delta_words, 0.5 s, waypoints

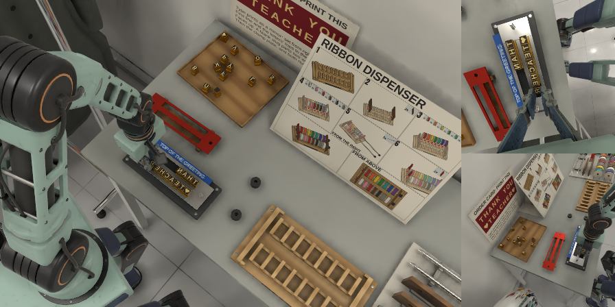R -167 1074 435, 0 100 0, -62 1 -79, 14. Camera 1129, 3 92 39, 100 -3 0

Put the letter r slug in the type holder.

R right 1 down 5 near 1 tipaway 0 open 15
